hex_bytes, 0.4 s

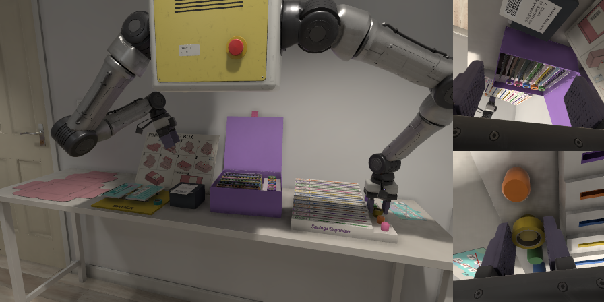R 547 392 894, 2 100 7, -96 0 29, 35. L -222 180 1065, 39 92 -1, 3 0 100, 94. Base. Camera 1253, 0 20 98, 100 0 0

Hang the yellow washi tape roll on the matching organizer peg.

80D7FC86D800800800B07800800800800800800011800800800
